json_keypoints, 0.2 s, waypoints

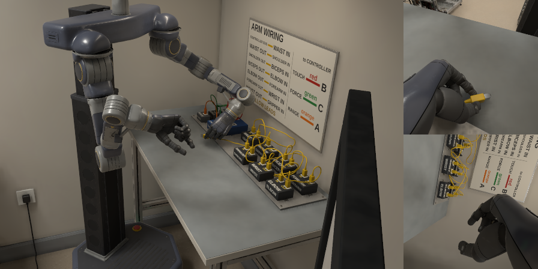R 455 -244 1052, 85 0 -53, 1 100 0, 19, tips 15 23 125, 16 71 125, 6 43 74, -10 40 66, -21 39 60. L 266 265 835, -56 6 -83, -6 99 11, 2, tips 15 -33 124, 17 -57 126, 6 -44 67, -10 -40 59, -21 -40 54. Base. Camera 1019 -1221 1637, -42 80 -43, 88 48 3
{"right": {"points": [353.4, -243.8, 1115.5, 455.0, -263.7, 1051.8, 455.2, -224.8, 1051.8], "thumb": [15.4, 23.4, 124.7], "index": [15.5, 71.2, 125.3], "middle": [5.8, 43.5, 73.7], "ring": [-10.0, 39.8, 66.1], "little": [-21.1, 38.9, 59.9]}, "left": {"points": [333.1, 258.3, 934.4, 265.3, 276.3, 836.5, 266.5, 254.3, 834.1], "thumb": [15.3, -33.1, 124.2], "index": [16.9, -56.6, 125.6], "middle": [6.4, -44.1, 66.9], "ring": [-9.8, -40.4, 59.5], "little": [-21.1, -39.8, 53.8]}, "base": [0.0, 0.0, 0.000]}

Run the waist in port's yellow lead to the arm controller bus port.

{"right": {"points": [353.4, -243.7, 1115.8, 454.8, -264.2, 1051.8, 455.1, -224.5, 1051.8], "thumb": [15.6, 22.7, 124.0], "index": [15.4, 70.6, 125.3], "middle": [5.7, 43.5, 73.9], "ring": [-10.1, 39.7, 65.9], "little": [-20.8, 38.8, 60.0]}, "left": {"points": [324.4, 260.9, 962.0, 270.3, 275.4, 855.4, 271.5, 255.5, 853.9], "thumb": [16.2, -42.1, 121.8], "index": [18.1, -47.0, 122.2], "middle": [6.4, -44.1, 65.7], "ring": [-9.9, -41.5, 57.4], "little": [-20.8, -40.1, 52.5]}, "base": [0.1, 0.2, -0.001]}
